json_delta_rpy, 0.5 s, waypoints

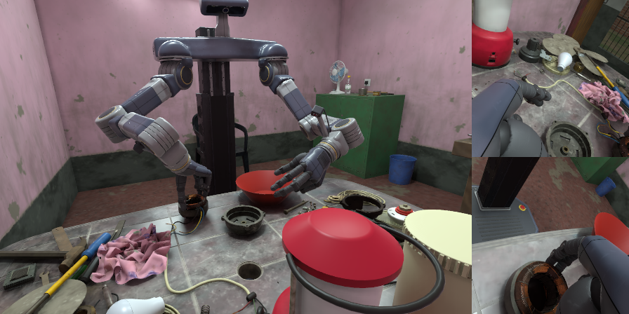R 430 -252 50, 0 1 -100, -64 77 1, 70, tips 15 4 125, 24 90 126, 6 89 126, -10 43 56, -22 42 51. L 577 -62 127, -45 -72 -54, -85 53 -1, 96, tips 16 13 123, 23 -106 124, 7 -107 125, -10 -41 65, -21 -40 59. Camera 1085 -375 369, -89 35 -29, 38 93 -3

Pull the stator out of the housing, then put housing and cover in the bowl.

{"right": {"position": {"x": -0.1, "y": 0.4, "z": -6.7}, "rotation": {"roll": -0.1, "pitch": 0.0, "yaw": -0.1}, "grip": 0.84, "thumb": {"thumb_x": 0.1, "thumb_y": -5.9, "thumb_z": -0.2}, "index": {"index_x": -0.4, "index_y": 5.8, "index_z": -0.1}, "middle": {"middle_x": 0.1, "middle_y": 5.4, "middle_z": -0.4}, "ring": {"ring_x": -0.1, "ring_y": 0.1, "ring_z": -0.1}, "little": {"little_x": 0.6, "little_y": 0.1, "little_z": 0.8}}, "left": {"position": {"x": -0.1, "y": 0.0, "z": -0.6}, "rotation": {"roll": -0.5, "pitch": 0.4, "yaw": 0.1}, "thumb": {"thumb_x": 0.2, "thumb_y": -0.2, "thumb_z": 0.3}, "index": {"index_x": 0.0, "index_y": -0.3, "index_z": 0.3}, "middle": {"middle_x": -0.8, "middle_y": 0.5, "middle_z": 0.4}, "ring": {"ring_x": 0.0, "ring_y": 0.8, "ring_z": 0.5}, "little": {"little_x": 0.1, "little_y": 1.0, "little_z": 1.2}}}
